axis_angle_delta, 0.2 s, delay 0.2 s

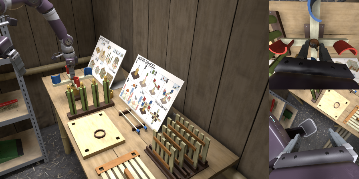R 334 -117 447, 2 32 -95, 93 -36 -10, 94. L 422 400 159, 0 0 -100, -27 96 0, 37. Base. Camera 704 -807 747, 8 86 -51, 100 -9 -1

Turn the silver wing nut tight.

right position: 0.0 0.0 0.0
left position: 0.0 0.0 0.0; rotation: 0.99 0.12 -0.02 0.4; gripper: 2.7
base: 0.0 0.0 0.0
